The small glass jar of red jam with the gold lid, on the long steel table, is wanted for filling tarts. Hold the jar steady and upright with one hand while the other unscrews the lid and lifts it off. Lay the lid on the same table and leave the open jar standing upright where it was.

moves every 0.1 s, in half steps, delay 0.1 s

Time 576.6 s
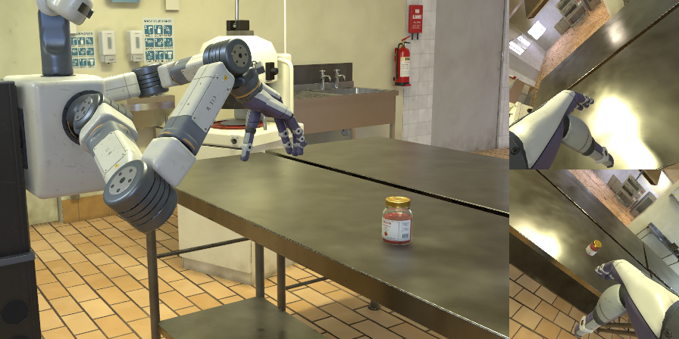C512 R505562575500600500583500556096t515488623i521606624m504606625r487607622l472604602e449569512 L508565702500600500417500444096t515512623i521394624m504394625r487393622l472396602e420534735

hold
B500497494
B500490480
B500481461
B501474446
B502470439
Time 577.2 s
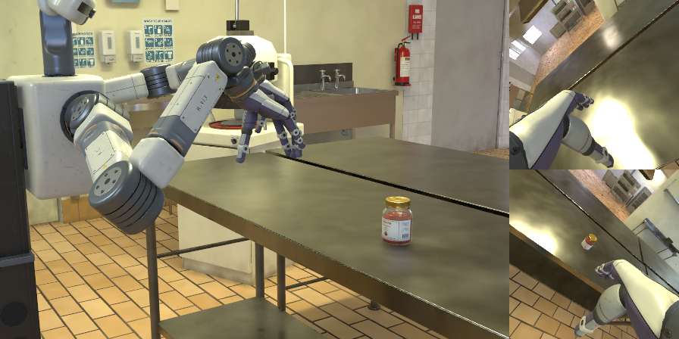C512 R503562558500600500588500548096t515488623i521606624m504606625r487607622l472604602e442569500 L517565684500600500412500452096t515512623i521394624m504394625r487393622l472396602e433535725

B503470439
B504475448
B503484465
B501493484
hold
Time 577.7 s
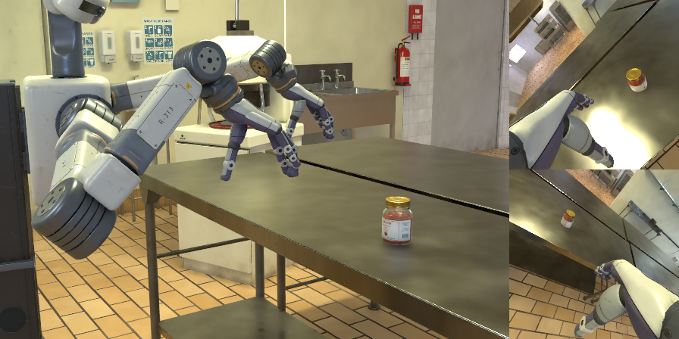C512 R498563528500600501594500533096t515488623i521606624m504606625r487607622l472604602e428569482 L533565650500600501406500467096t515512623i521394624m504394625r487393622l472396602e456534705

hold
hold
hold
hold
hold
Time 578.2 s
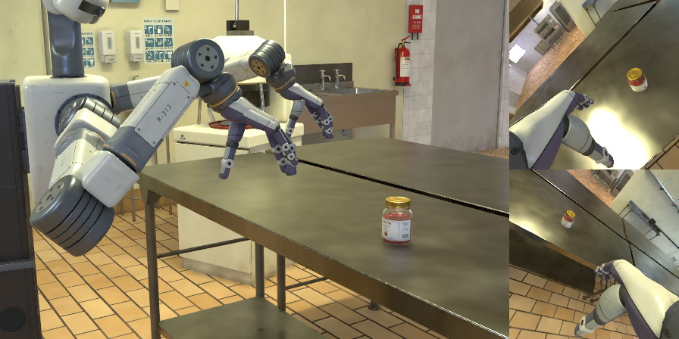C512 R498562529500600500594500534096t515488623i521606624m504606625r487607622l472604602e429569482 L532565652500600500406500466096t515512623i521394624m504394625r487393622l472396602e455534706

hold
hold
R500504500 L500504500
R500516498e500516500 L500516498e500516500
R500532498e500532500 L500532498e500532500
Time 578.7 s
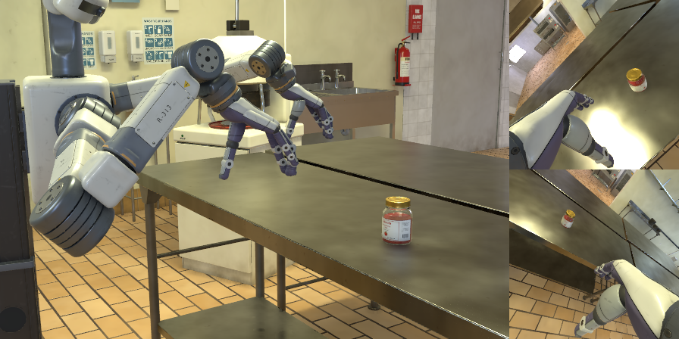C512 R498563529500600500594500534096t515488623i521606624m504606625r487607622l472604602e428570482 L532566652500600500406500466096t515512623i521394624m504394625r487393622l472396602e455535705

R500548500e498546500 L500548500e500548500
R502558502e494552500 L502558502e500552502
R500556502e496552500 L500556502e500550502
R500550500e500550500 L500550500e500548500
R500546500e502550500 L500546498e500548500
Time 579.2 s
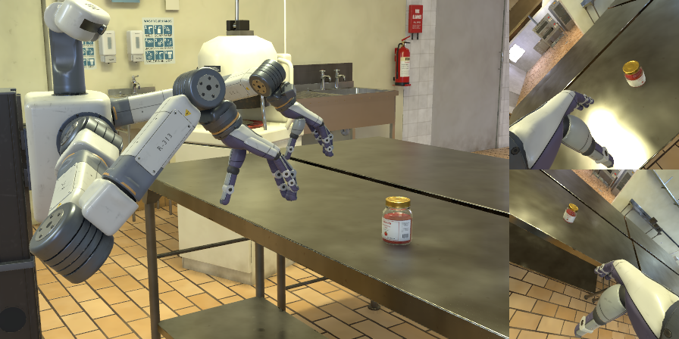C512 R498576529500600500594500534096t515488623i521606624m504606625r487607622l472604602e428582482 L532579652500600500406500466096t515512623i521394624m504394625r487393622l472396602e455547706

R500546500e502548500 L500546500e500548500
R500546500e500546500 L500546500e500548500
R500540500e504542500 L500540500e500544500
R500528500e506534500 L500528500e500534498
hold
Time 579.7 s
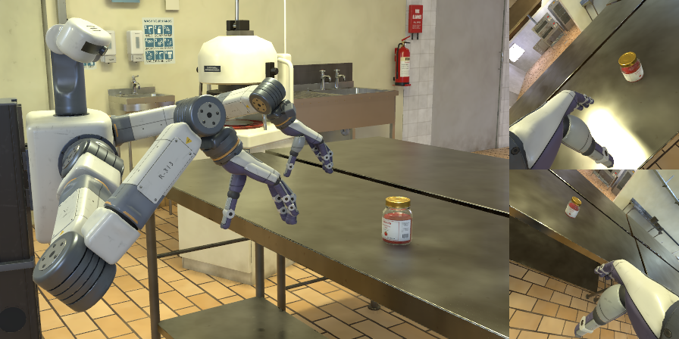C512 R498586529500600500594500534096t515488623i521606624m504606625r487607622l472604602e428593482 L532589652500600500406500466096t515512623i521394624m504394625r487393622l472396602e455558706

hold
hold
hold
hold
R512532505507502490500 L510508500492498496500
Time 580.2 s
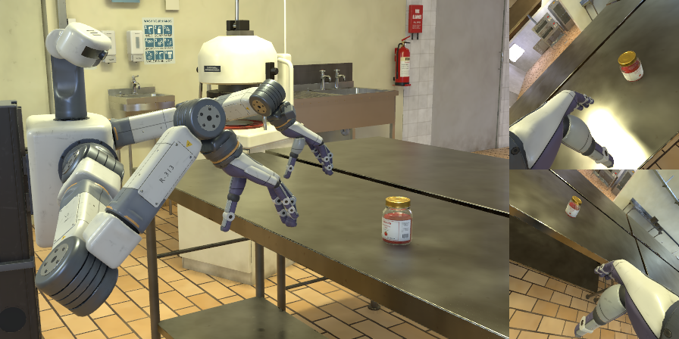C512 R498586529500600500594500534096t515488623i521606624m504606625r487607622l472604602e429593482 L532589652500600500406500466096t515512623i521394624m504394625r487393622l472396602e455558705

R525564515517502477500 L520512501486498493500
R540584530524504469500 L528516503477496489500
R552578543526506467500 L534516502473494487500
R565564559524506469500e473546519 L536520502471494485500
R574550570525508473500 L538520502471494485500
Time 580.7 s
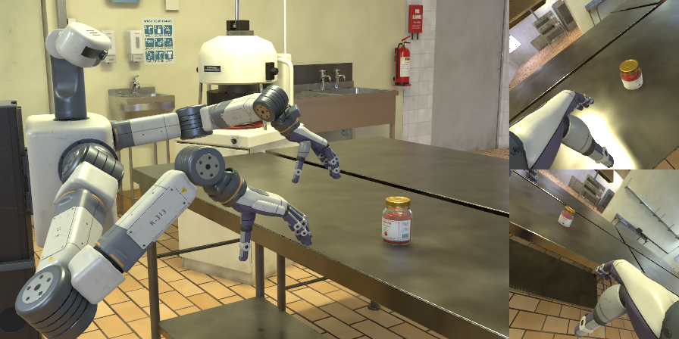C512 R509602538522596517592474528096t515488623i521606624m504606625r487607622l472604602e418608487 L539593651509598483407502463096t515512623i521394624m504394625r487393622l472396602e454565709

R578536578521508477500 L536520502471494485500
R578524580519510481500 L536520500471494485500
R580512584515512487500 L536520500471494485500
R578504582512512493500 L534522498473496485500
R561498565506510496500 L528516501477496489500
